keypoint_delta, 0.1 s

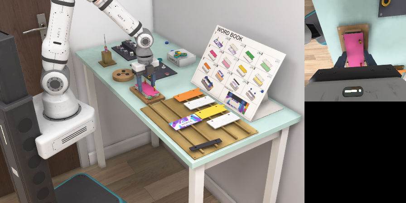R -57 774 1419, 0 100 0, 86 0 50, 54. Base. Camera 810, -2 51 86, 100 4 0

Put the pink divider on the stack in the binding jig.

R500501500495501497505501503
